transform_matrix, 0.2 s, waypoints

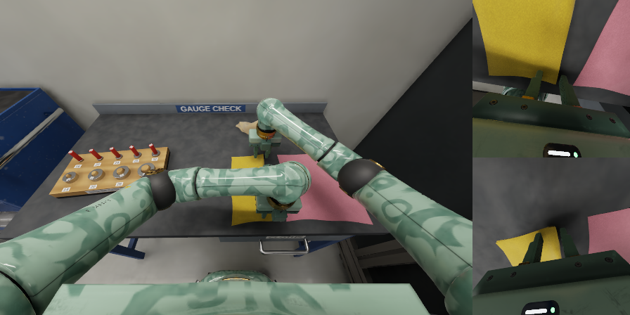R 556 -102 843, 0 0 -100, 1 -100 0, 34. L 315 -109 844, 0 0 -100, -1 -100 0, 34. Base. Head 0 52. Camera 151 0 1342, 62 0 -79, 0 -100 0
right matrix: 1.000 0.006 0.002 0.556 0.006 -1.000 0.002 -0.102 0.002 -0.002 -1.000 0.843; gripper: 0.034
left matrix: 1.000 -0.007 -0.004 0.315 -0.007 -1.000 0.001 -0.109 -0.004 -0.001 -1.000 0.844; gripper: 0.034
base: 0.000 0.000 0.000
head: -0.001 0.906

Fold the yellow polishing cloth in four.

right matrix: 1.000 0.006 0.003 0.555 0.006 -1.000 0.001 -0.103 0.003 -0.001 -1.000 0.856
left matrix: 1.000 -0.007 -0.004 0.316 -0.007 -1.000 0.001 -0.108 -0.004 -0.001 -1.000 0.856
